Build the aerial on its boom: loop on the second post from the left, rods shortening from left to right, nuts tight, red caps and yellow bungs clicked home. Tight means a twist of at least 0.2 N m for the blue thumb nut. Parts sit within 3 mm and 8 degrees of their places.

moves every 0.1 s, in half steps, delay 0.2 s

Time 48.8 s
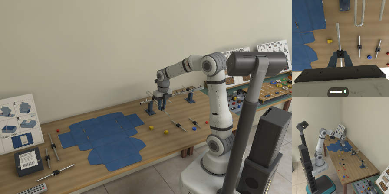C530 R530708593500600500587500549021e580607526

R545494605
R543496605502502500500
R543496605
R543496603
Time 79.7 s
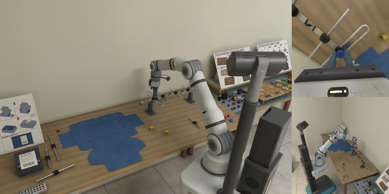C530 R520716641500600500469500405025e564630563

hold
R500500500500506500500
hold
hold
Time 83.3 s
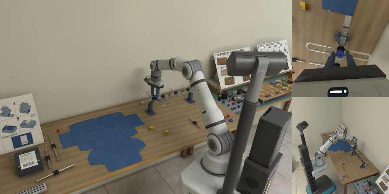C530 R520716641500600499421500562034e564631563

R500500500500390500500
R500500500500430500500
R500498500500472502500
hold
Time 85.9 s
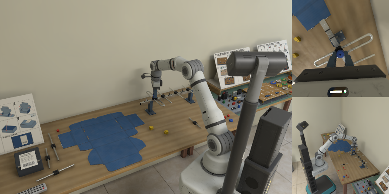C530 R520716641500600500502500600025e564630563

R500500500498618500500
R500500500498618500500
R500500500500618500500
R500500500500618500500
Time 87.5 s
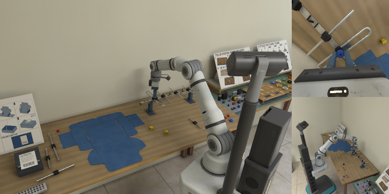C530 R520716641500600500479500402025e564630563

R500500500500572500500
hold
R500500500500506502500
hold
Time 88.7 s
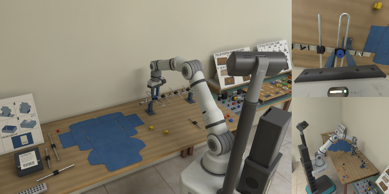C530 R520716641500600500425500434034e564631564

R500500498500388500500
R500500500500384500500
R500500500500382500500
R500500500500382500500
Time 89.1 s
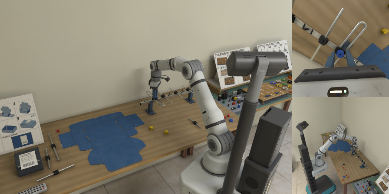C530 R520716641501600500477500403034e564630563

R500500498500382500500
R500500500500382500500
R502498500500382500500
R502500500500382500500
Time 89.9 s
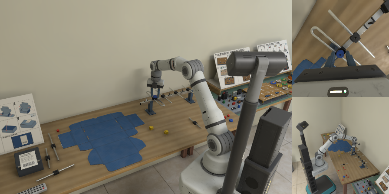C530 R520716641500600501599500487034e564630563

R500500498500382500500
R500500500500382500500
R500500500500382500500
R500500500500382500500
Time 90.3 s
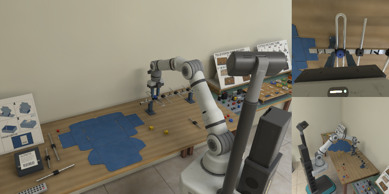C530 R520716641500600500576500565034e564630563

R500500500500382500500
R500498500502382500500
R500500500502382500500
R500500498500382500500
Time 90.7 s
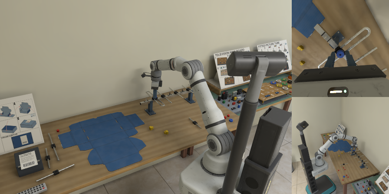C530 R520716641500600500503500600034e564631563

R500500500500384500500
R500500500500384500500
R502498500500382500500
R500498500500382500500
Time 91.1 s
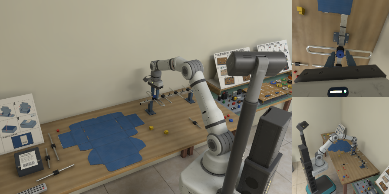C530 R520716641500600500428500570034e564631563

R500500500500382502500
R500500500500390502500
R502500500500428500500
hold
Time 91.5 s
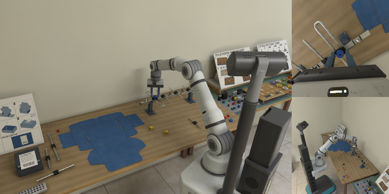C530 R520716641500600500400500494034e564631563

hold
R500500500500500502480
hold
R500498500
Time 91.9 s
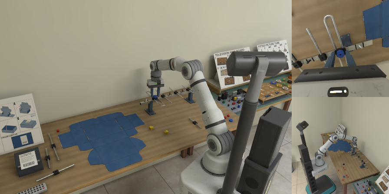C530 R520716641500600500404500473034e564631564

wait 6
R502496500
hold
hold
R502496500500546498500
R502496500500592498500
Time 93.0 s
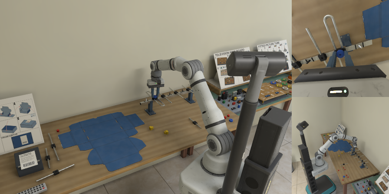C530 R520716641500600500404499472025e564631563

R502496500500616498500
R500496500500618498500
R500496500500618498500
R500496500500618498500
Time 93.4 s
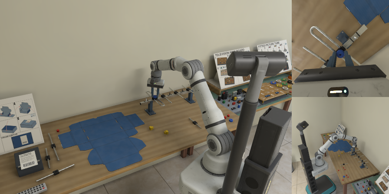C530 R520716641499600500406500533025e564630563

R500496500500618498500
R500496500498618500500
R500496500498618500500
R500496500498618500500
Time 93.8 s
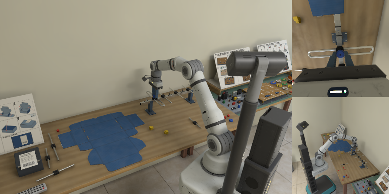C530 R520716641500600500461500592025e564630563

R500496500500618500500
R500496500500618500500
R500496500500618500500
R500496500500618500500
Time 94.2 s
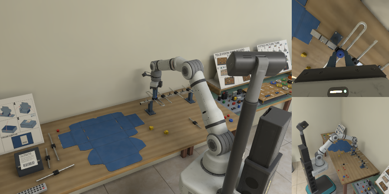C530 R520716641500600500542500591025e564630563

R500496500500618500500
R500496500500618500500
R500496500498618500500
R500496500498618500500
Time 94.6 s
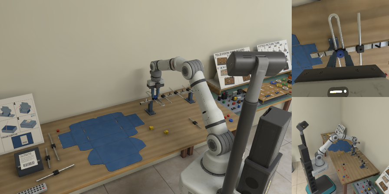C530 R520716641500600500596500530025e564630563

R500496500500618500500
R502496500500618500500
R502496500500618500500
R502496500500618500500
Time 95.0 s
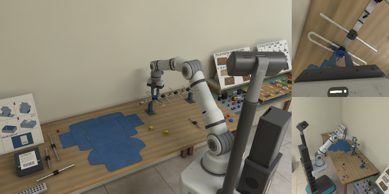C530 R520716641500600500586500449025e564631563

R502496500500618498500
R502496500500618498500
R502496500500618500500
R502496500500618500500
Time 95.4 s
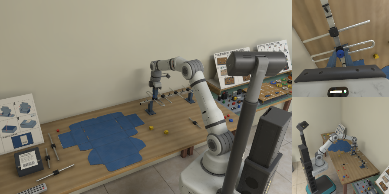C530 R520716641500600500520500402025e564630563

R502496500500618500500
R502496500498610500500
R502496500498572500500
R502496500500530500500
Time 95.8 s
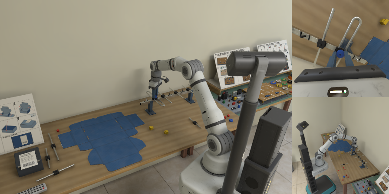C530 R520716641500600500441500419025e564630563

hold
hold
R502496500500498500510
R502496500500498500509
hold
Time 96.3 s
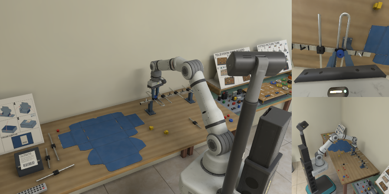C530 R520716641500600500425500434025e564630563

R502496498500500500500
R500502498500492500500
R498502498500454500500
R500500500500410500500
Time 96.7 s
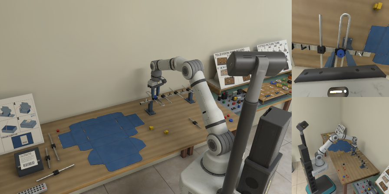C530 R521716641500600500425500434034e564630563

R500500500500388500500
R500500500500382500500
R500500500500382500500
R500500500500382500500
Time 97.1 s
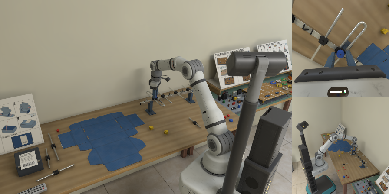C530 R521716641500600500477500403034e564630563

R500500500500382500500
R500498500500382500500
R500498500500382500500
R500500500500382500500
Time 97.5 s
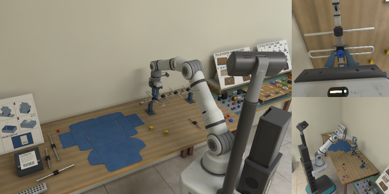C530 R520716641500600500557500418034e564631563

R500500500500382500500
R500500498500382500500
R502498498500382500500
R502500500500382500500
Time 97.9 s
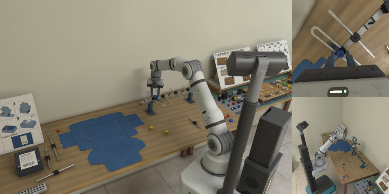C530 R520716641500600500599500487034e564631563

R500500500500382500500
R500500500500384500500
R500498500500384500500
R500498500500382500500
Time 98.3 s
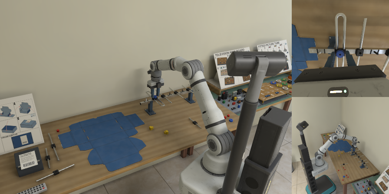C530 R520716641500600500576500565034e564630563

R500500500500382500500
R500500500500382500500
R500500500500382500500
R500500500500382500500
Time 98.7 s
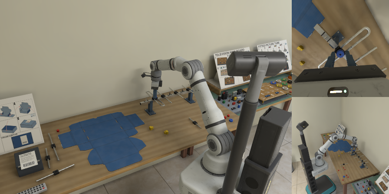C530 R520716641500600500504500600034e564630563

R500500498500382500500
R500498500500382502500
R500498500500382502500
R502500500502382500500
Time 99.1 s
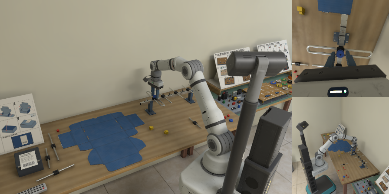C530 R520716641501600500428501570034e564631563

R500500500502382500500
R500498500500390500500
R500500500500428500500
hold
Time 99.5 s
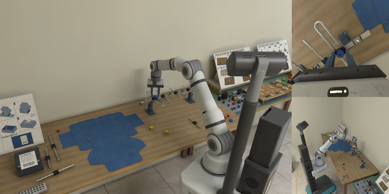C530 R520716641500600500400500494034e564630563

hold
R500498500500500500480
hold
hold
hold
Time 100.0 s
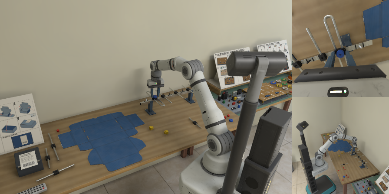C530 R520716641500600500404500472034e564630563

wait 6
R502502500
hold
hold
R502502500500546500500
R502502500500592500500
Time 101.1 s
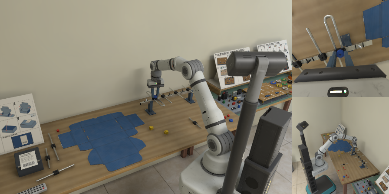C530 R520716641500600500404500472025e564630563

R502502500500616500500
R502502500500618500500
R502502500500618500500
R502502500500618500500
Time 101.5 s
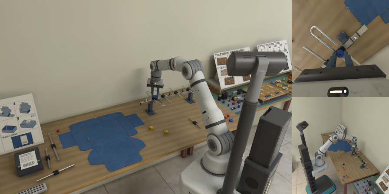C530 R520716641500600500405500532025e564630563

R502502500500618500500
R502502500500618500500
R502502500500618500500
R502502500500616500500
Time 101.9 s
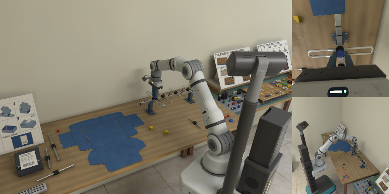C530 R520716641500600500460500592025e564630563

R502502500500616500500
R502502500500618500500
R502502500500618500500
R502502500500616500500
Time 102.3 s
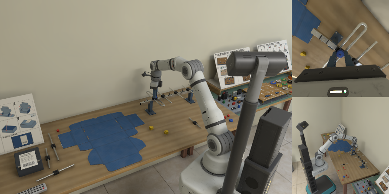C530 R520716641500600500540500592025e564630563

R502502500498616500500
R502502500498618500500
R502502500500618500500
R502502500500616500500
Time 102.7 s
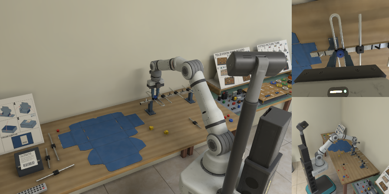C530 R520716641500600500594500533025e564630563

R502502500500616500500
R502502500500618500500
R502502500500618500500
R502502500500616500500
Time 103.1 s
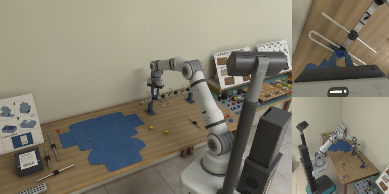C530 R520716641500600500588500453025e564631563

R502502500500616500500
R502502500500618500500
R500502500500620500500
R500500500498612500500
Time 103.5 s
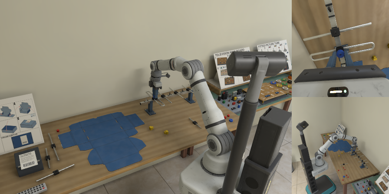C530 R521716641500600500526500404026e564630563

R500500500500572500500
R500500500500532500500
hold
hold
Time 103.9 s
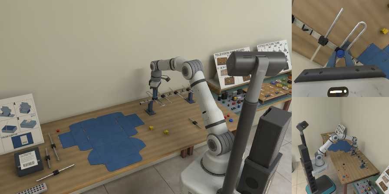C530 R521716641500600500465500406025e564630563

R500500500500534500500
R500500500500562500500
R500500500500550500500
R500500500500520500500
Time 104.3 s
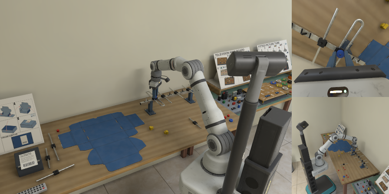C530 R521716641500600500451500413025e564630563

hold
R500500500500504500500
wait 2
R500500500500502500514
hold
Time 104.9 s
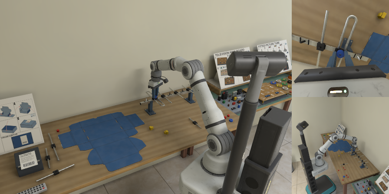C530 R521716641500600500438500421024e564630563

hold
hold
hold
hold
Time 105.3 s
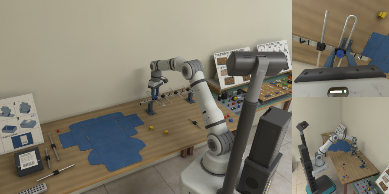C530 R520716641500600500438500422038e564630563

R502478500
R510456498500498500496
R538442495500488500500
R570446490500480500500
R596466487500472500500
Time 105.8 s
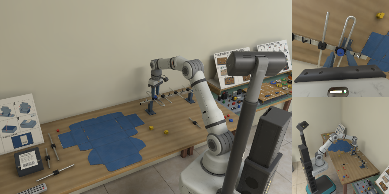C530 R521712641500600500438500421038e565629562

R608488483500468500500
R615504481500466500500
R617504481500466500500
R617504481500466498500
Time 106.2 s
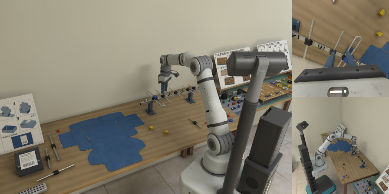C530 R539705638500600500453500412034e574621556

R614504483500466498500
R614508483500466498500
R615508481500466500500
R615514481500466500500
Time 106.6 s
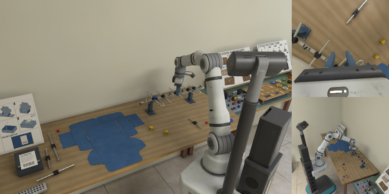C530 R562706635500600500476500403034e585615550

R612520483500466500500
R612526483500468498500
R610530483500468498500
R610530483500466498500
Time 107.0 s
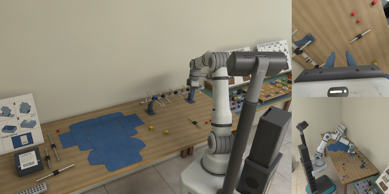C530 R586709631499600500500500400034e594612546

R610532483500466498500
R610532483500468498500
R608532483500468500500
R610532483500468500500
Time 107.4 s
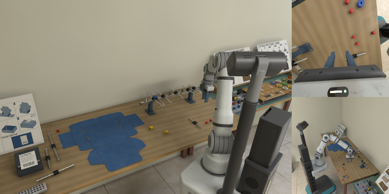C530 R609715627500600500524500403034e602612546

R608534483500468498500
R602540485500470498500
R590548486500472498500
R564554490500480498500
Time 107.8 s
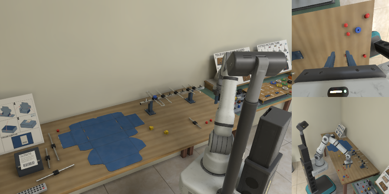C530 R631722624499600500545500411034e611614548

R534552495500490498500
R510538498
R502524500
R500512500500500500500
